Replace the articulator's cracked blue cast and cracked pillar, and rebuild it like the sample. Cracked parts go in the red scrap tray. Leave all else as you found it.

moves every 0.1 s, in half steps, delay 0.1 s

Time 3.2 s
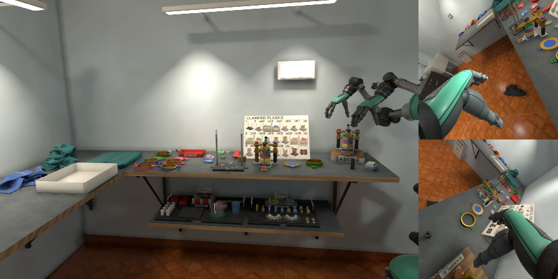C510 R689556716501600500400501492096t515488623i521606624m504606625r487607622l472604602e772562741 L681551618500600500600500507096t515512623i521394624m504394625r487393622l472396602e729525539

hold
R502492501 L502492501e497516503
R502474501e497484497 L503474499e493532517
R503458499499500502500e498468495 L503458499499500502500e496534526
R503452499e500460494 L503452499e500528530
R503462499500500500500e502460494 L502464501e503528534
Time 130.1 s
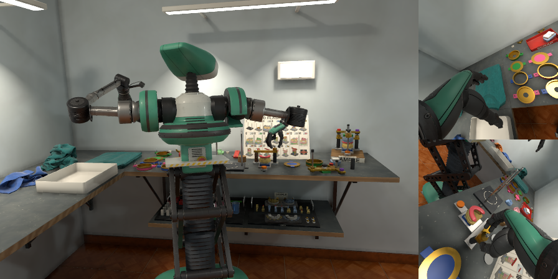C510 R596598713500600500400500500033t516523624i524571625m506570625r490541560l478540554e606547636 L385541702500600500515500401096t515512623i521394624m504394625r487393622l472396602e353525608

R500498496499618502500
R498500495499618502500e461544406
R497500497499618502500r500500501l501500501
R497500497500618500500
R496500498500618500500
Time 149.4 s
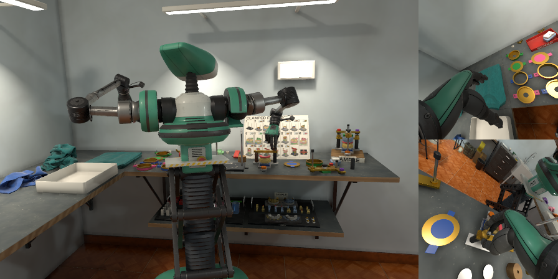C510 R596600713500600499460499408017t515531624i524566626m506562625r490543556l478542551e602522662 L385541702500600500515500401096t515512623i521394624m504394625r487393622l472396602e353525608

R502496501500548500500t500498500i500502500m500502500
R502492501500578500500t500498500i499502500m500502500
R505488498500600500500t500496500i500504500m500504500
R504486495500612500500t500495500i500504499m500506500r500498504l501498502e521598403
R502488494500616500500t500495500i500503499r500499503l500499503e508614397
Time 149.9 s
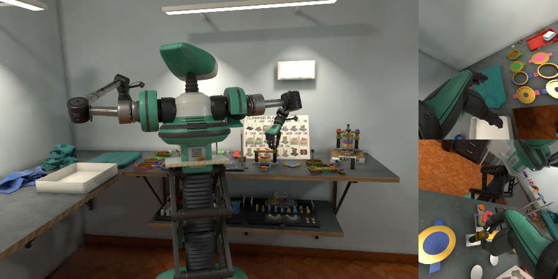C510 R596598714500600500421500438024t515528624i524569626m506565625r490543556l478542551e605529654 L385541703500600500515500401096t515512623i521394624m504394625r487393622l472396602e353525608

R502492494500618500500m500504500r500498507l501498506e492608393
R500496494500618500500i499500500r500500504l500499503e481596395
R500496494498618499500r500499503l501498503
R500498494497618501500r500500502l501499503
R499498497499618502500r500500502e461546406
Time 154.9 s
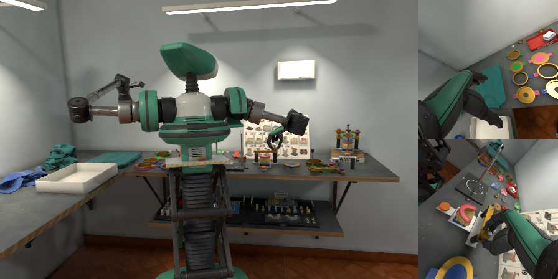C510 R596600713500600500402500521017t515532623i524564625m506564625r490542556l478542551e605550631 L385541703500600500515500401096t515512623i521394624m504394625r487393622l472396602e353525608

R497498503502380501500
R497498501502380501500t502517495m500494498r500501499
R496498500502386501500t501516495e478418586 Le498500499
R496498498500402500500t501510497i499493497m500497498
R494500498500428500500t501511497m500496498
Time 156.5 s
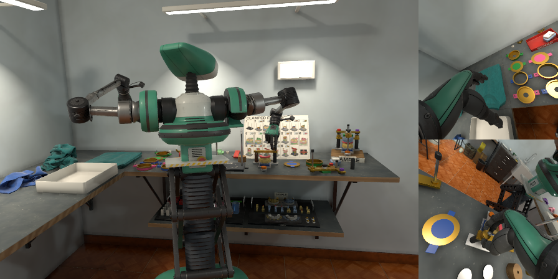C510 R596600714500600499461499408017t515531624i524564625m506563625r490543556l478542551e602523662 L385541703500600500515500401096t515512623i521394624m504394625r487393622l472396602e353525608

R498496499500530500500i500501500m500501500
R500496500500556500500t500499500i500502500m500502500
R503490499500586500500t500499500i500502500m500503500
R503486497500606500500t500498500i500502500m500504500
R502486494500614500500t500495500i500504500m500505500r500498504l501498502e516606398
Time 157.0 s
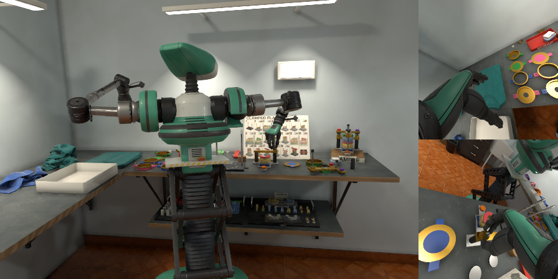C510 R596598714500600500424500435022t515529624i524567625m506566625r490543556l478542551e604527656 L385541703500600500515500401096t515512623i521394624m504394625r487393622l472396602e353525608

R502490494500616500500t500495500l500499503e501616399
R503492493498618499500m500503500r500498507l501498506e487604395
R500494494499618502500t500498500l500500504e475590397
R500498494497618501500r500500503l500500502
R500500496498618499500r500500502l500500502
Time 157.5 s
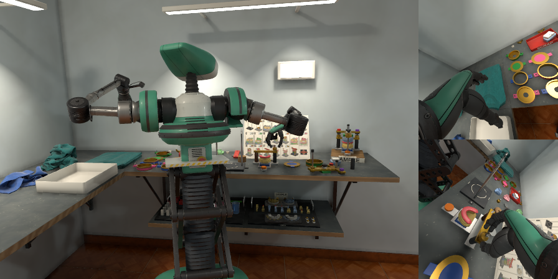C510 R596597712500600500405500531032t515524624i524570625m506571625r490541563l478540556e604553631 L385541702500600500515500401096t515512623i521394624m504394625r487393622l472396602e353525608

R497500497498618499500r500500502e460544408
R497500497500618500500
R497500497500618500500r500500502l500500501
R496500498500618500500l500500501
R496500500500616500500
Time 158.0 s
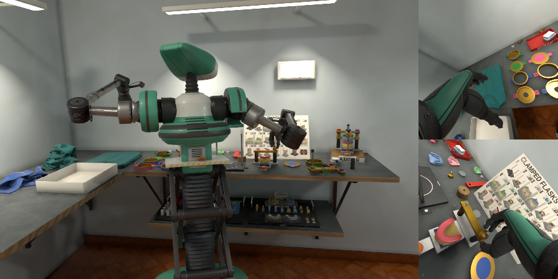C510 R596597712500600499477501597032t515523624i524571625m506571625r490541565l478540558e595563609 L385541702500600500515500401096t515512623i521394624m504394625r487393622l472396602e353525608

R496500500500616500500
R495500502500618500500l501499501
R497500503500620500500
R497502503500618500500
R498502504497616501500e535494603
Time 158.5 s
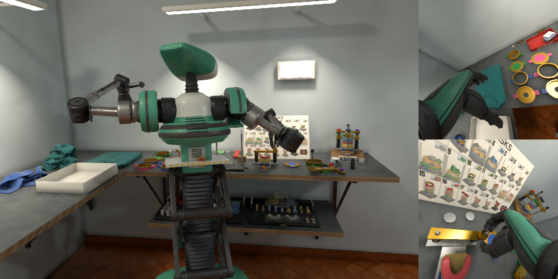C510 R595596712499600501571500571032t515523624i524571625m506571625r490541566l479539560e593568610 L385541702500600500515500401096t515512623i521394624m504394625r487393622l472396602e353525608

R501504503496604500500
R501504503496590500500e532470595
R501506503496580500500e547416586
R502512501496580500500e553372587
R504514500496576498500e539366583
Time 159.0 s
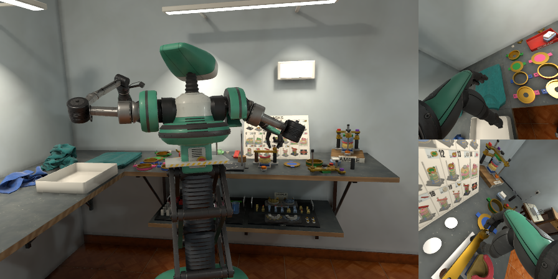C510 R594598713499600501600501496032t515523624i524571625m506571625r490541566l479539560e601561633 L385541703500600500515500401096t515512623i521394624m504394625r487393622l472396602e353525608

R504510500498552499500e518414555
hold
R501500498
hold
hold
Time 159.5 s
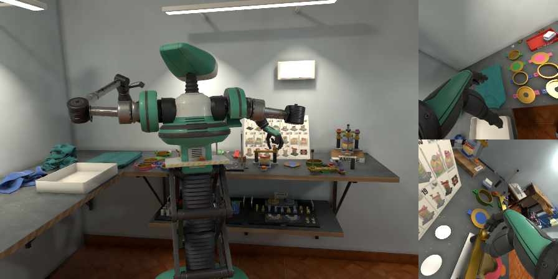C510 R595599713500600500594500467032t515523624i524571625m506571625r490541566l479539560e606543645 L385541703500600500515500401096t515512623i521394624m504394625r487393622l472396602e353526608

hold
R499500502t500501500i499497500m500498500
R501502503t500507500i499495500m500496500
R501500503t500509500i500495500
Rt500503500i500495500m500496500
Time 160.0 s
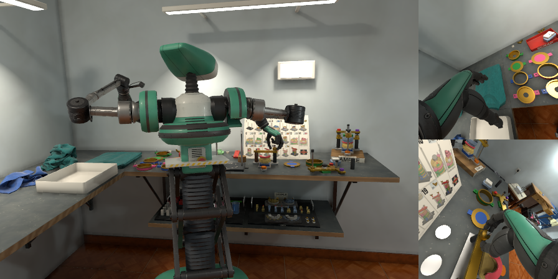C510 R595600713500600500594500467026t515527624i523567625m506568625r490541566l479539560e606543645 L385541703500600500515500401096t515512623i521394624m504394625r487393622l472396602e353525608

Rt500503500i500495500m500496500
R498500499500496500500t500498500i500499500m500496500
R498500499500476500500t500501500i500497499m501500500
R496500500500452500500t501508498i499494498m500497498r500500498l500500498
R496500500502420501500t501515496i498490497m500494497r500500497l500500497e491550421
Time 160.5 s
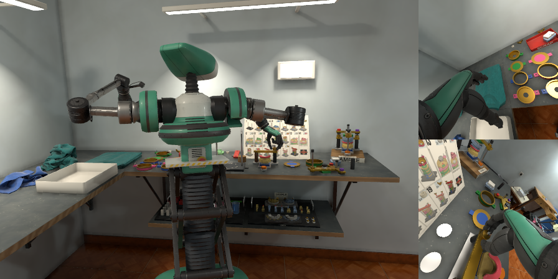C510 R595600713500600500597500477021t515529624i524565626m506565625r490541566l479539560e606544643 L385541703500600500515500401096t515512623i521394624m504394625r487393622l472396602e353525608

R498500499502396501500t502519493i498488496m499491496l501500497
R501498498503382499500t502517494i498487496r500500497l501501497
R502498496501380498500i498486496m500490497r500500497e466532373
R501498498502378496500m500491497l500500498
R501498498503378499500r500500497l500500498e470492405
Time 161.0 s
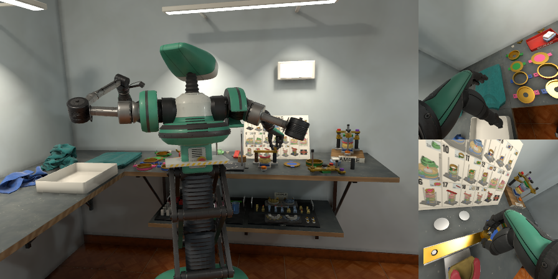C510 R595600713499600498578502563017t516532623i524565626m506564624r490541561l479540555e601556618 L385541702500600500515500401096t515512623i521394624m504394625r487393622l472396602e353525608

R501498498502384501500t501517494m500492497l500500498
R501498498502390501500
R503498499504396500500r500501497l500501498e498490488
R503496499504400502500e497524514
R503496499502400501500e495554539
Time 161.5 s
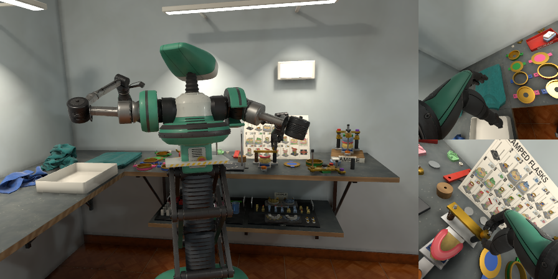C510 R596600713500600499493501600017t515532623i524565626m506564625r491541558l479540552e598553605 L385541703500600500515500401096t515512623i521394624m504394625r487393622l472396602e353525608

R502498501502392501500e508540564
R501498503502384501500r499501499l500501499
R501496503502378501500
R501496503500378500500
R500498504500380500500
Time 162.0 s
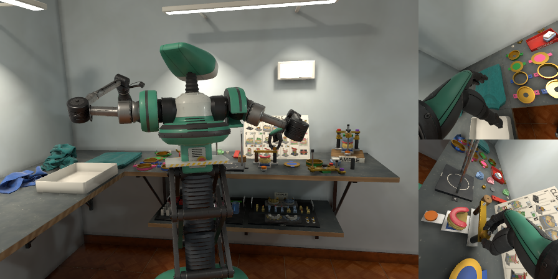C510 R596600713500600500413500550017t515532623i524565626m506563625r490542556l478542551e601557621 L385541702500600500515500401096t515512623i521394624m504394625r487393622l472396602e353525608

R498500504500380500500e527416608
R498498504502380501500
R498498504502380501500
R498498504503382499500
R496500500503386499500
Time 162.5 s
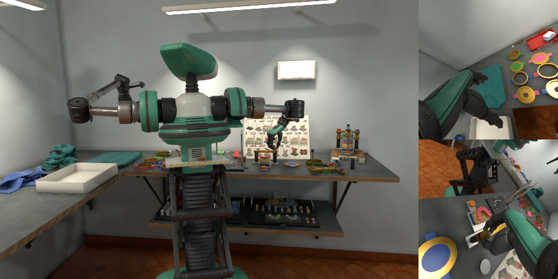C510 R596600714500600500413499450017t515532623i524564626m506563625r490542556l478542551e606536648 L385541702500600500515500401096t515512623i521394624m504394625r487393622l472396602e353525608

R494500500500402500500
R496500498500426500500e487474538
R498496499500460500500
R498494499
Ri499488496m500494497r500501500
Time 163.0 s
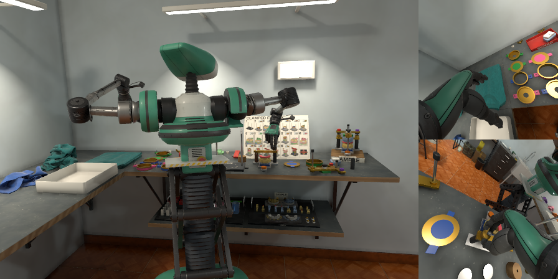C510 R596599714500600500460500408017t515532623i524564626m506563624r490542556l478542551e602523661 L385541703500600500515500401096t515512623i521394624m504394625r487393622l472396602e353525608

Rt500511497i499491497m500496499
hold
hold
R501490498t501512496
R505482493500504500500
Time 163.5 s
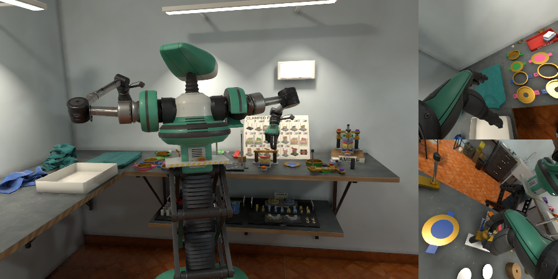C510 R596599714500600500460500408017t514531624i524564625m506563625r490543556l478542551e602523661 L385541702500600500515500401096t515512623i521394624m504394625r487393622l472396602e353525608

R518476477500514500500
R532478459500526500500
R540486449500532500500t502514496
R541498448500534500500t503516495i498490497m500494497e512570429
R541506448498534499500t503518495i498489497m500493497e505542440
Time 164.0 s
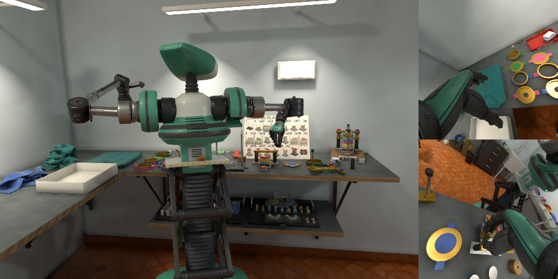C510 R602594706499600500444500417017t514531623i524564625m506563625r490543556l478542551e606534650 L385541702500600500515500401096t515512623i521394624m504394625r487393622l472396602e353525608

R543508442498536499500t503519494e504522437
R556512428500546500500i498488496e500528422
R569524412498556499500e493534411
R567536417498554499500
R550550436498540499500
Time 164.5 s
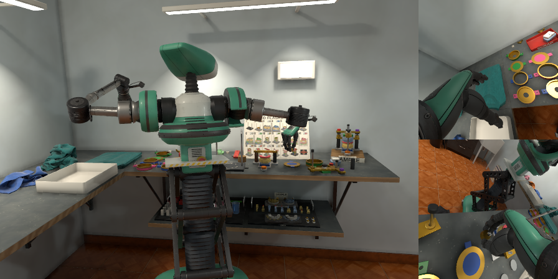C510 R616598688499600500416499445017t514532624i524564625m506563625r490543556l478542551e607543631 L385541703500600500515500401096t515512623i521394624m504394625r487393622l472396602e353525608

R527560466500524500500
R510570487
R503572497
R500570500501500498500e503500514
R500558500
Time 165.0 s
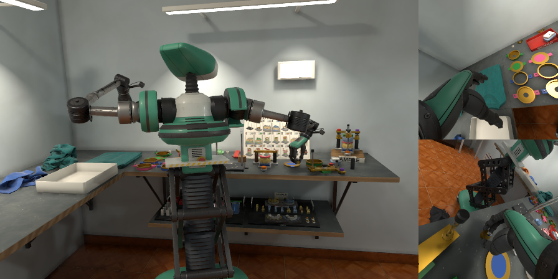C510 R622615681499600500409499458017t514532624i524564625m506563625r490543556l478542551e605548625 L385541703500600500515500401096t515512623i521394624m504394625r487393622l472396602e353525608

R500544500
R499526502500500500500
R499514502
hold
Rt503516495i498489497m500495498
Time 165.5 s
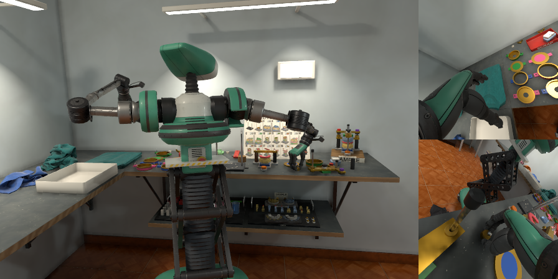C510 R622623681500600499409500459017t514532624i524564625m506563625r490543556l478542551e605548628 L385541702500600500515500401096t515512623i521394624m504394625r487393622l472396602e353525608

Rt503518494i498488496m500494497
hold
Ri498488496
Rt501508497i499494498m500497499
R501500498t500499500i500501500m500500501
Ri500501500m500501500
Rt500499500i500502500m500502500
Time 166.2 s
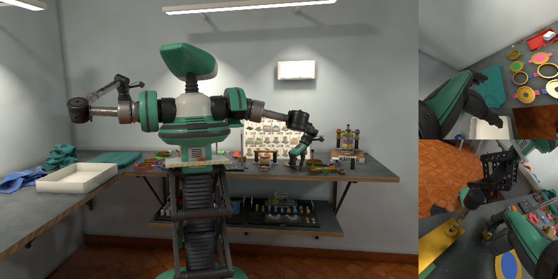C510 R622623681500600500409500459019t515530624i524565625m506564625r490543556l478542551e605548628 L385541702500600500515500401096t515512623i521394624m504394625r487393622l472396602e353525608

Rt500498500i500502500m500503500
R500498500t500497500i500504500m500504500
R500492500t500490500i500510500m500509500r500499504l500499501
R500484500t501486501i500515500m500514501l501498505
R500470500t501482501i500516500m500517501r500497504l500499504
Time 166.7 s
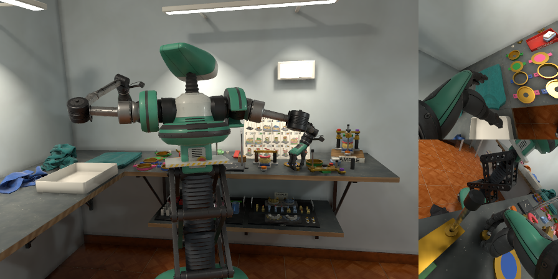C510 R622622681500600500409500459033t514524624i524572626m506571625r490542558l478541551e605548628 L385541702500600500515500401096t515512623i521394624m504394625r487393622l472396602e353525608

R500454500t500481500i500516499m500518500r500499505l500499503
R500440500t500483500i500515500m500516500r500499505l500500502
R498430499
R495430502500506500500l500500502e501490487
R491434507500518500500r500500502
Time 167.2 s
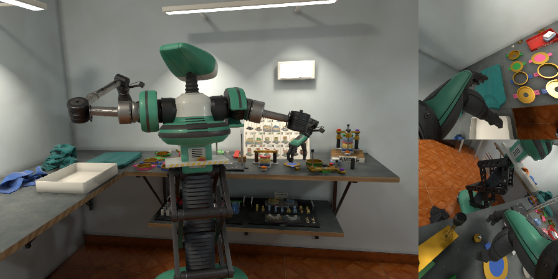C510 R621609681500600500409500459080t515499625i524595626m506594626r490540565l478540556e605548624 L385541702500600500515500401096t515512623i521394624m504394625r487393622l472396602e353525608

R479444519500538500500r500500501l500500502
R465456533499560502500
R451466545497580501500
R442474552499594502500l501500501e481530457
R439480555500602500500e472538447
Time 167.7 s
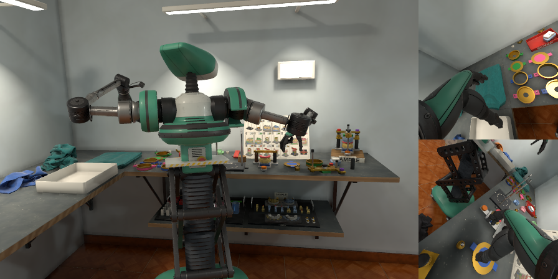C510 R613597689500600499400500505082t515498625i524596626m506595626r490540566l478540558e603551619 L385541702500600500515500401096t515512623i521394624m504394625r487393622l472396602e353525608

R436484556500606500500e462554450
R435488558502606501500l500499501
R437494558502606501500
R437498558502606501500
R434500560502604501500e480520481
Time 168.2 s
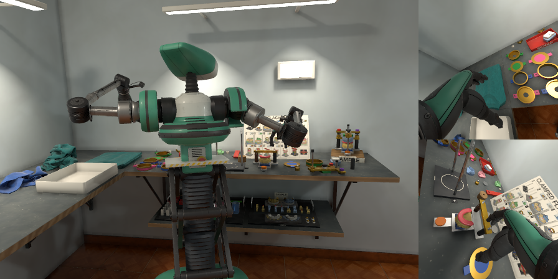C510 R597594703500600499443501582082t515498625i524596626m506595626r490540566l478539560e596561607 L385541702500600500515500401096t515512623i521394624m504394625r487393622l472396602e353525608

R438498557503600499500e487528505
R444496553503592499500e500522526
R457496543503574499500
R470498531502550501500
R483500515502528501500
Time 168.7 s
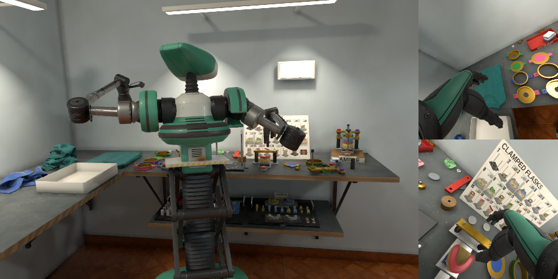C510 R584593715500600499515501599082t515498625i524596626m506595626r490540566l478539560e594565609 L385541703500600500515500401096t515512623i521394624m504394625r487393622l472396602e353525608

R493500506502512501500
hold
R500500500500500500500
hold
R500504500t500503500i500497500m500497500
R499514497t500508500i500492500m500492500
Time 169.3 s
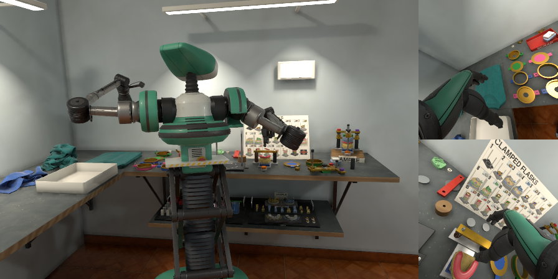C510 R582593717500600500524500597082t515498625i524596626m506595626r490540566l478539560e595565612 L385541702500600500515500401096t515512623i521394624m504394625r487393622l472396602e353525608

R499528497t500511500i500489500m500489500
R499542497t500511500i500489500m500488500
R501548498t500511500i500489500m500488500
R501540498t500510500i500488500m500488500
R500524500t500510500i500488500m500487500
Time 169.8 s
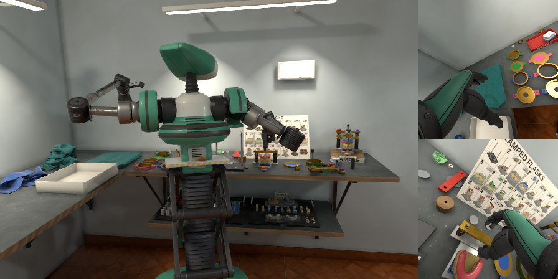C510 R582601716500600500524500597055t515512625i524582626m506581626r490540566l478539560e594566610 L385541702500600500515500401096t515512623i521394624m504394625r487393622l472396602e353525608

R500510500t500509500i500487500m500487500
Rt500510500i500487500m500488500
R500500500t500510500i500494500m500494500
Rt500502499m500498499
Rt500504498i499496498m500496497r500500499l501500499
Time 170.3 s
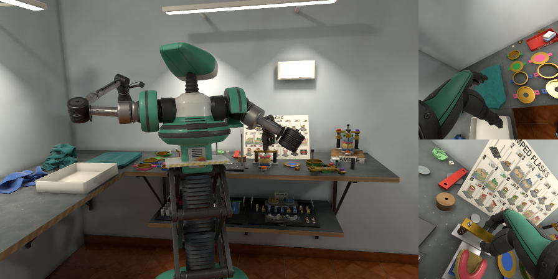C510 R582604716500600500524500597023t515526625i524565626m506565626r490540566l478539560e593567610 L385541702500600500515500401096t515512623i521394624m504394625r487393622l472396602e353525608

Rt501513495i498491497m500491496r500500497l501500497
Rt502523492i498487495m500487494
Rm499487494r500500497l501500497
Rt502523492i498485495m499485494r500500497l501501497
hold
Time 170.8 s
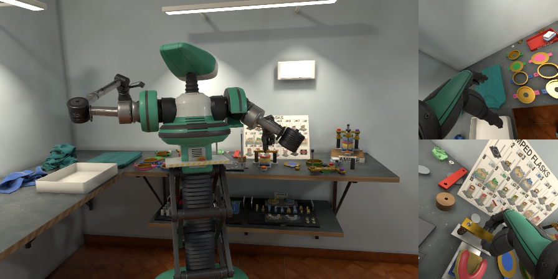C510 R582605716500600500524500597018t515529623i524563625m506563625r490540563l479539556e593567610 L385541703500600500515500401096t515512623i521394624m504394625r487393622l472396602e353525608

Ri498486496r500500497l500500498
R499494497r500500497l500500498
R499484497
R499470497
R499456497r500501498l500501498
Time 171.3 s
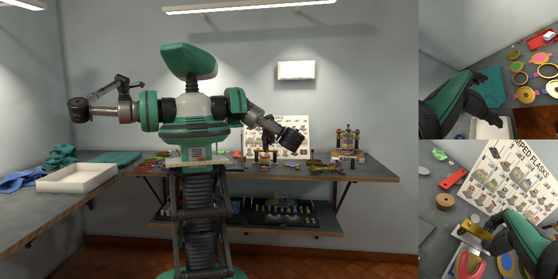C510 R582603716500600500524500597018t515529623i524562625m506563625r490540559l479540553e593567610 L385541703500600500515500401096t515512623i521394624m504394625r487393622l472396602e353525608

R502454490e506490500
R508460480
R522468457498498499500r499501499l500501499
R534474432
R545480406500498500500
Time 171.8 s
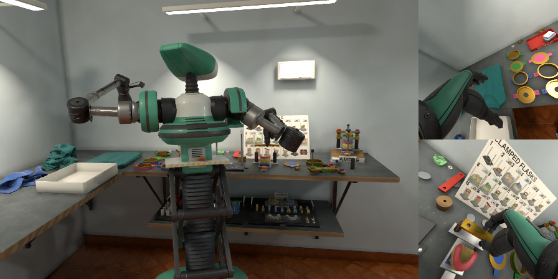C510 R585593710500600500523500597018t515529623i524562625m506562625r490541557l478541551e593566607 L385541703500600500515500401096t515512623i521394624m504394625r487393622l472396602e353526608

R552480389500498500500t503524491r500502499l500501500e418518410
R555480382e407524421
R555482382
R549494397e428492438
R541508417e443482449
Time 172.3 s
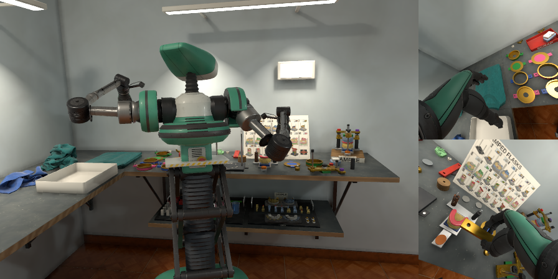C510 R599588683500600501522499598018t515529623i524562625m506562625r490543556l478542551e573571586 L385541702500600500515500401096t515512623i521394624m504394625r487393622l472396602e353525608

R527530444
R517550470
R507566488
R503572497
R500574500
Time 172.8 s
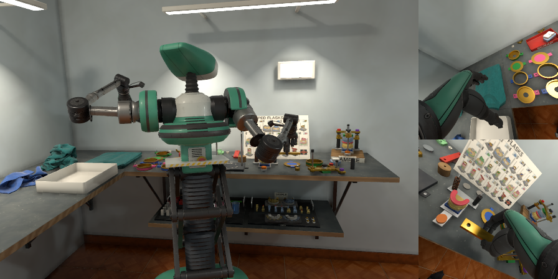C510 R604599673500600500522500598018t515529623i524562625m506562625r490543556l478542551e561570578 L385541702500600500515500401096t515512623i521394624m504394625r487393622l472396602e353525608

R499574502
R500574500
R500570500
R500560500
R500548500
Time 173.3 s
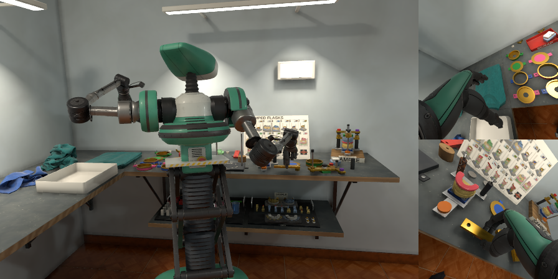C510 R604618673500600500522500598018t515529623i524562625m506562625r490543556l478542551e555574579 L385541702500600500515500401096t515512623i521394624m504394625r487393622l472396602e353525608

R500532500
R500518500
R500508500
hold
hold
Rt502518495i498492497m499491496
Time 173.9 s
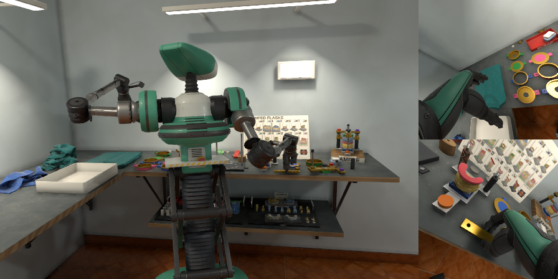C510 R604623673500600500522500598018t515528623i524561625m506561625r490543556l478542551e554576580 L385541702500600500515500401096t515512623i521394624m504394625r487393622l472396602e353525608

R501506498t500505499i499498499m500497499
Rt500499500i500501500m500501500
Ri500501500m500501500
Rt500498500i500502500m500502500
R501504498t500498500i500503500m500503500
